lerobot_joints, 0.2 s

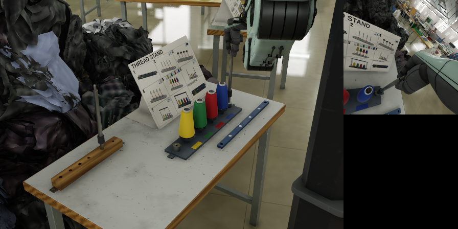R joints 53 50 57 17 -73 -27, 603 -578 1041, 1 -1 -100, 90 -44 1, 2, tips 17 40 149, 24 69 150, 8 54 84, -14 50 75. Torso joints 728. Camera -336 761 1695, 60 -62 -51, -72 -69 -1
{"j1.pos": 53.3, "j2.pos": 49.7, "j3.pos": 56.7, "j4.pos": 16.7, "j5.pos": -72.5, "j6.pos": -27.1, "grip.pos": 2, "thumb_x.pos": 17.4, "thumb_y.pos": 40.0, "thumb_z.pos": 148.8, "index_x.pos": 23.5, "index_y.pos": 68.6, "index_z.pos": 149.8, "middle_x.pos": 8.2, "middle_y.pos": 54.1, "middle_z.pos": 83.8, "ring_x.pos": -14.2, "ring_y.pos": 50.3, "ring_z.pos": 75.1, "t1.pos": 728.2}

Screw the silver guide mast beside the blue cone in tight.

{"j1.pos": 53.2, "j2.pos": 49.6, "j3.pos": 56.9, "j4.pos": 16.7, "j5.pos": -72.6, "j6.pos": -27.0, "grip.pos": 0, "thumb_x.pos": 22.4, "thumb_y.pos": 40.0, "thumb_z.pos": 147.8, "index_x.pos": 21.5, "index_y.pos": 69.6, "index_z.pos": 149.8, "middle_x.pos": 8.2, "middle_y.pos": 54.0, "middle_z.pos": 83.0, "ring_x.pos": -14.2, "ring_y.pos": 50.2, "ring_z.pos": 74.3, "t1.pos": 728.2}
